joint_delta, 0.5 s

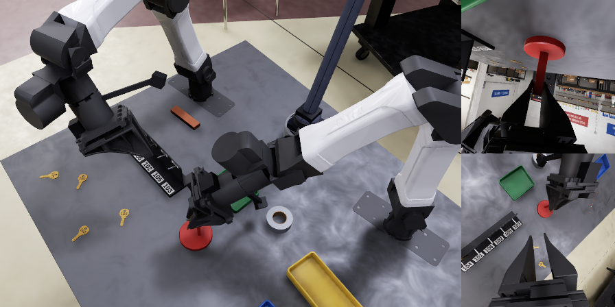R joints 10 18 79 81 60 41, 361 -133 179, -5 50 -86, 51 76 41, 22. L joints 47 5 129 -10 99 6, 373 -8 68, 67 -50 -55, 59 80 0, 19. Camera 615 300 789, -46 -40 -79, -67 74 1

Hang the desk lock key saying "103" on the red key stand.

L501498504498502501517
